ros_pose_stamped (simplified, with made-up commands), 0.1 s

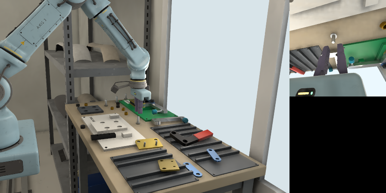R 563 32 52, 1 0 -100, 0 100 0, 19. Base. Camera 160 -897 352, 41 88 -24, 91 -42 3
pose: {position: {x: 0.5633, y: 0.0319, z: 0.0516}, orientation: {x: 0.001, y: 1.000, z: 0.002, w: 0.006}}
gripper: {position: 0.0189}
base: {forward: 0.0000, left: 0.0000, turn_left: 0.000}

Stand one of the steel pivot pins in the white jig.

pose: {position: {x: 0.5609, y: 0.0275, z: 0.0386}, orientation: {x: 0.001, y: 1.000, z: 0.002, w: 0.006}}
base: {forward: 0.0000, left: 0.0002, turn_left: 0.000}
